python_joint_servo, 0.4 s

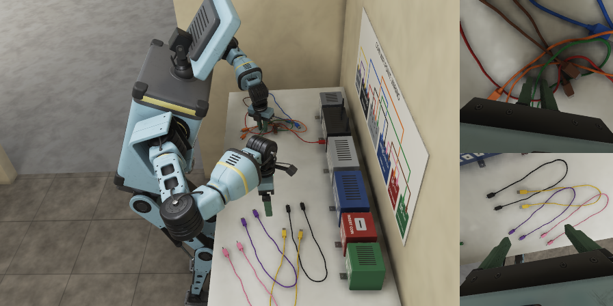R joints 130 78 -98 131 95 -93 52, 371 -348 1015, 6 -1 -100, 0 -100 1, 110. L joints 88 68 -96 128 58 -76 126, 350 313 793, 5 7 -100, 87 -50 1, 17. Torso joints 435. Base. Camera 391 -1309 2042, -10 75 -65, 99 5 -9
right.servo_j([2.277, 1.362, -1.707, 2.281, 1.664, -1.621, 0.914])
right.gripper.move(0.110)
left.servo_j([1.529, 1.186, -1.673, 2.240, 1.019, -1.325, 2.203])
left.gripper.move(0.017)
torso.move(0.435)
base.move(0.000, 0.000, 0.000)

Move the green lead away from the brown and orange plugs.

left.gripper.move(0.011)
